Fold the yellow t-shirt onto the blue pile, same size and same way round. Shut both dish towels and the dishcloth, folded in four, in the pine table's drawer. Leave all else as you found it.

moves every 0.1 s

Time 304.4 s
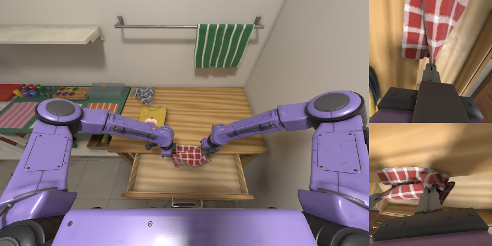C555 R529678321474597500597526500004e596563301 L481679318500600500500500400002e415573304 E500554

R500524474501500502500e498511503 L499526471
R501524472 L500526469e503518500
R501524472500500502500 L500525469
R501524472500500502500 L500524469
R500524474 L499523471
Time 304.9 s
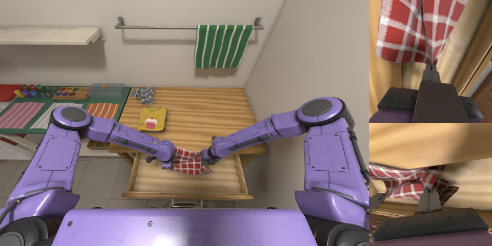C555 R529689311471596500596529500004e596570302 L481690306500600500500500400002e417581304 E500554

R500523476 L499523472
R500523478 L499523474
R501522479 L499522474
R501523479 L500521475e504519498
R501522480 L499521475e504521497
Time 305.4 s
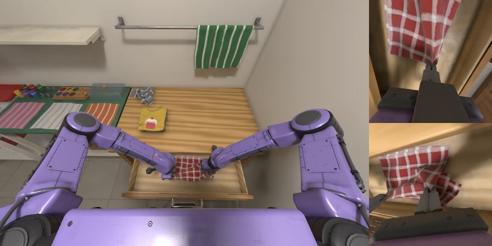C555 R529698302470596500596530500004e598580300 L480699296500600500500500400002e419587304 E500554

R501522480 L499521475e504522496
R501520482 L499518478
R501517485 L499514482
R501512490 L499509488
L499505493
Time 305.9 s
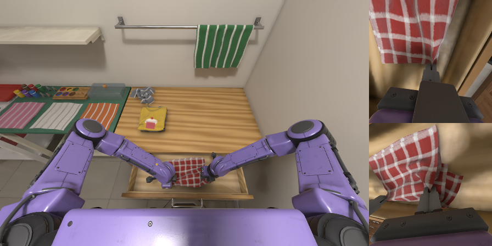C555 R529705295470595500595530500004e600589298 L481706288500600500500500400002e420594303 E500554

hold
R502501499
hold
hold
R502501500500500500510
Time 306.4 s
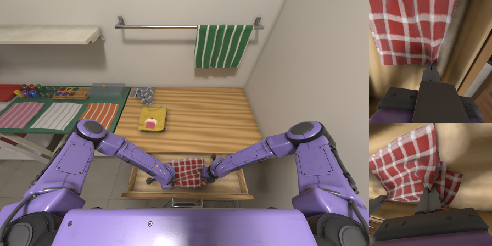C555 R529706294470595500595530500005e600590297 L481707287501600500500500400002e421595303 E500554

R502501501500500500511
R502502501
R502502501500500500508
R502502500
R502502500
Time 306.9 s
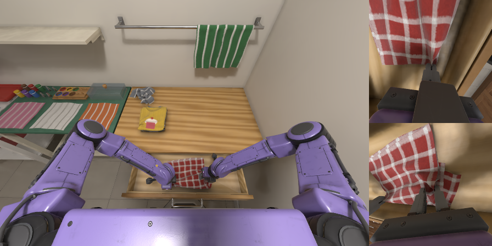C555 R530706294470595500595530500024e600590297 L480707287500600500500500400002e421595303 E500554

hold
hold
hold
R506495500
R511490500500500500504
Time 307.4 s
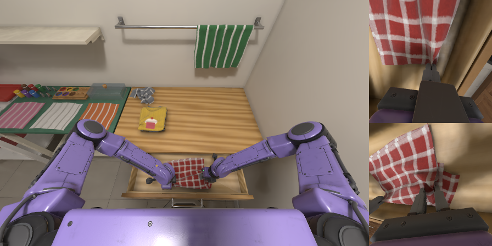C555 R531706295470595500595530500025e601590297 L480707287500600500500500400002e421595303 E500554

R517483500
R519479500500500499504
R518478503503501497500
R514479507506501494504
R511482511509502491500e514494491
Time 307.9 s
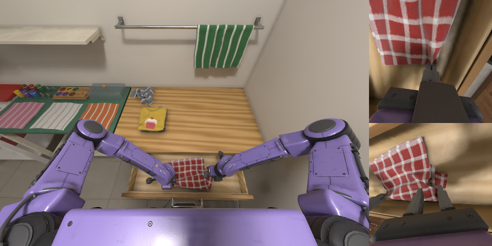C555 R538698296474596504596526500036e607582295 L480707287500600500500500400002e421595303 E500554

R509483516512502489505e508496495
R508484521513502488500e502500498
R506486525514502488500e496497504
R505489524512502490500
R503492519509501492500
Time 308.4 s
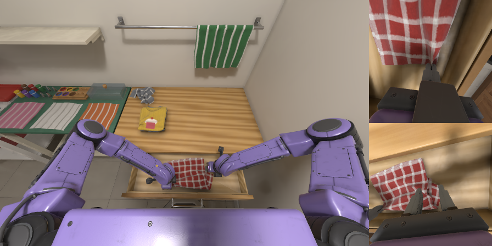C555 R541692304489597521599511501041e608581294 L480707287500600500500500400002e421595303 E500554

R501495512506501495500
hold
hold
R500500500
hold
hold
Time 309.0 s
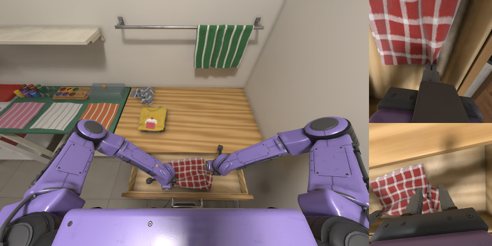C555 R541692306492597525600508500041e606581295 L480707287500600500500500400002e421595303 E500554

L500501500500500500510
L500502501500500500512
L500504501
L500504501500500500507
L500504500
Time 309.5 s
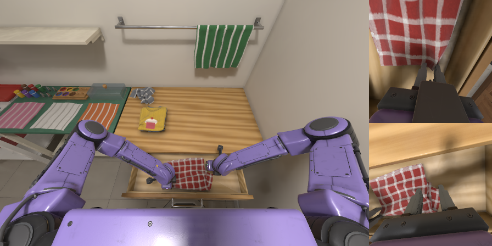C555 R541692306492597525600508500041e606581295 L480708287500600500500500400021e421595303 E500554

L500503500
L500502500
hold
hold
hold
R499501501 L500490501500502500500
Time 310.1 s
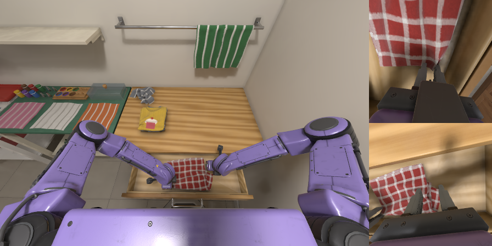C555 R541692306492597525600508500041e606581295 L480709287500600500500500400021e421596303 E500554

R498502502501500499500 L500479501501505500505
R496503504 L499466503503509501500e493476505
R495503505502500499500 L499461504504512501503
R494503505503500499500 L498467505504514501500
R494503506503500499500 L498478506504516501500
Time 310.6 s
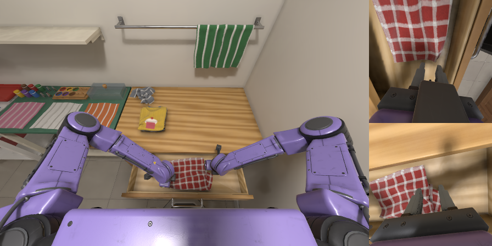C555 R539693308493596527600507501041e604582296 L480696289500600504486504401029e419587304 E500554

R495503506503500498500 L498490507505519502500
R495503506 L498496509506521503504
R495504505502500499500 L498499510506522504500e509493504
R496504505502500499500 L498500511505522504500e508495503
R496504505 L498500512505523504500
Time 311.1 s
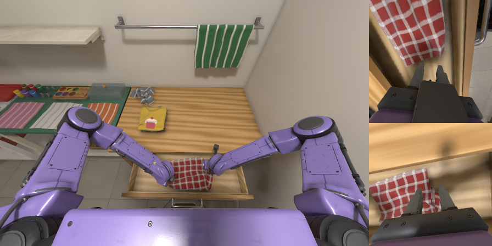C555 R538694310495595530600505501041e601584298 L479694292498599512457510410033e422582306 E500554

R496503505502501499500 L499500513505523503504
R496503505502501499500 L499500514506523503500
R496503505502500499500 L499500514506522503500
R496504506502500499500 L499500514506522503500
R496504506502500499500 L499499515506522504503e505493502
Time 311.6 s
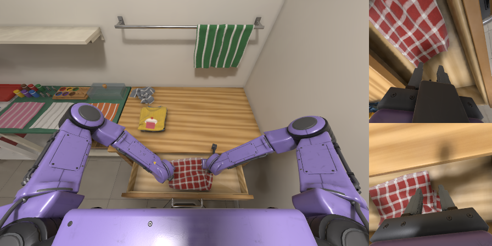C555 R536695313497594533600503500041e598585299 L479694298499598521431514429040e425579307 E500554

R496504506502500499500 L499500515505522504500
R496504506502500499500 L500500515505522505500
R496504506502500499500 L500502515505522505500
R496505505502500499500 L499503515505522506500
R496505506502500499500 L499506516506522507500
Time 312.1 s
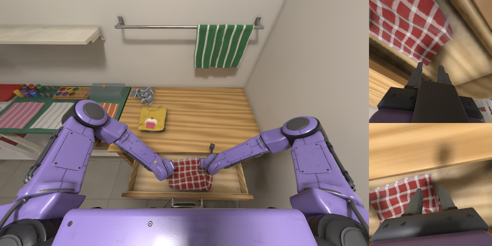C555 R534697315498594535600502500041e596587301 L479695304499596528412512455040e429577308 E500554

R496506506502500499500 L499507516506521507500
R496506506502500499500 L500509517505521507500
R496506506502500499500 L500510518505521507500e513504501
R497506506502501499500 L500512518505522507500
R497506506 L500512517505521507500
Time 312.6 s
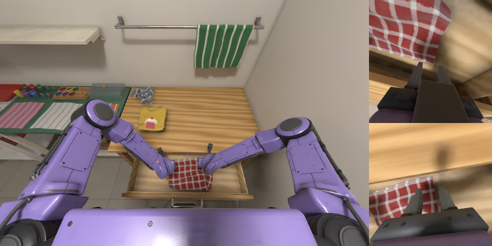C555 R533700317500593538600500500041e592589301 L478699311499594535401505485040e435577308 E500554

R497506506502500500500 L500511515505518506500
R497505504 L500508512504514505500
R499503503501500500500
L500502504501504501500
R500500500
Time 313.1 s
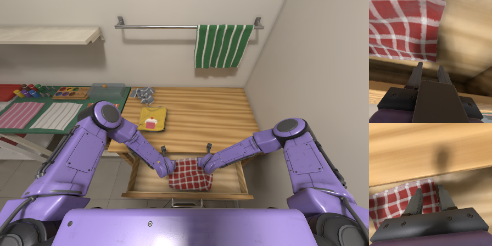C555 R532702319500592539600500500041e591591302 L478701315500592539400500500040e438579309 E500554

hold
hold
R499505501500500500503e500506498 L499505501500497500500
R498510502500500500508 L499510502500494500503
R497517504 L498517503500489500500
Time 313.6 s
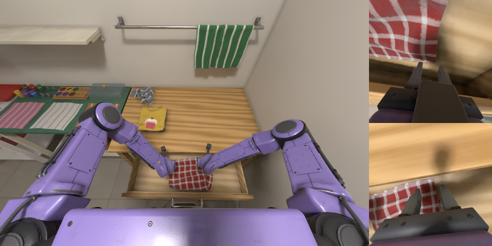C555 R532704319500592539600500500049e591593302 L478704316499592539400500496043e439580309 E500554

R496520505 L497520504500487500500
R497521505 L498521503500488500500
R498518504 L498519503500491500500
R499516503 L499516501
R500513502500500500503 L499513501500497500500
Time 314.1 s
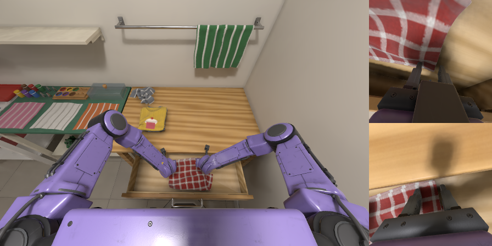C555 R531711321500592539600500500049e587597301 L477711317493592538401500483043e441587308 E500554

R500510502 L500510501
R500507500 L500507501
hold
R500503500
hold
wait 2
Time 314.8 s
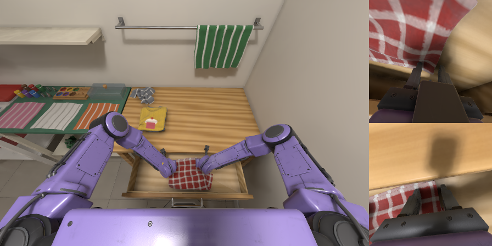C555 R531713322500592539600500500051e586599302 L477713318494592539402501482043e441589308 E500554

hold
R500504500500500505500 L500504500500500496500
R500504500500500509500e516504493 L500505500501500492500
Re516504493 L500505500501500492500
R501504500499500505500
L500505500
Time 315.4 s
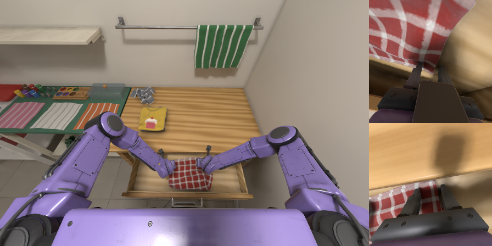C555 R531712322493591540600508500051e590599301 L477712318500592540402508482043e437590308 E500555

hold
hold
R499505500499500501492 L502505500500500498494
R497505500500500501485 L503505501500500498488
R492504500 L507505501
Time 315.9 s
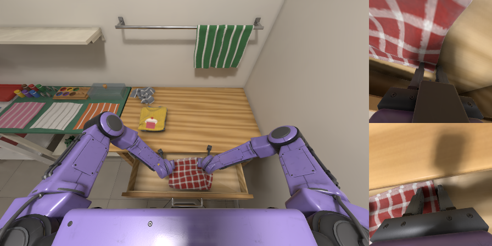C555 R531712322494592539600507500037e590599301 L477712318499591540402507482033e437589308 E500554

R490504501499500503492 L509505502499500498492
R489504501499500503500 L510504502
R493503502499500502490 L511504502499500497493
R492503501 L512504502
R492503501500500502493 L508504502500500498493
